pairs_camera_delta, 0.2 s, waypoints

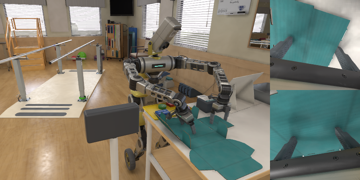R 314 220 1079, 37 80 47, -39 -33 86, 98. L 535 194 1164, -4 94 34, 92 -10 38, 110. Base. Camera 1399, 1 -94 -35

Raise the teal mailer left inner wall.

R: position x=+2 y=+10 z=+5 rotation rx=+0.0 ry=+0.2 rz=+0.0 | L: position x=-8 y=-15 z=-10 rotation rx=-1.5 ry=-1.0 rz=+2.6 grip=-1 | base forward=+0 left=+0 turn_left=+0.0
